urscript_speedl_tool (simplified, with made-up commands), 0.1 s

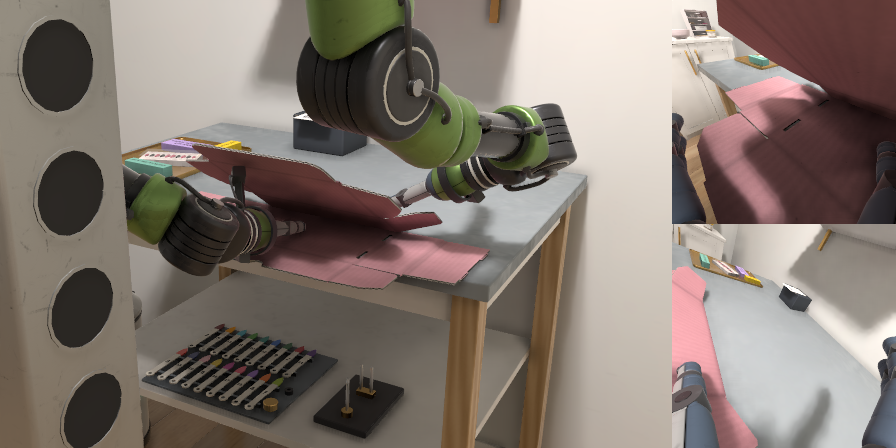R 135 319 1133, -32 24 92, 75 -54 39, 126, tips 0 -96 134, 12 100 130, -12 100 130. L -149 395 1088, -28 29 92, 96 8 26, 126, tips 0 102 128, 12 -101 129, -12 -102 129. Base. Camera 1170, 1 34 94, 100 -2 0

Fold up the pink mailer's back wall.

right: speedl(in_tool([0.000, 0.000, 0.000, 0.00, 0.00, 0.00]), a=5)
right: rq_move(0)
right: set_thumb([0.000, 0.011, 0.010])
right: set_index([0.000, 0.000, 0.000])
right: set_middle([0.000, 0.000, 0.000])
left: speedl(in_tool([0.004, -0.001, 0.000, 0.00, 0.00, 0.00]), a=5)
left: rq_move(0)
left: set_thumb([0.000, 0.000, 0.000])
left: set_index([0.000, 0.000, 0.000])
left: set_middle([0.000, 0.000, 0.000])
set_base([0.000, 0.000, 0.00])
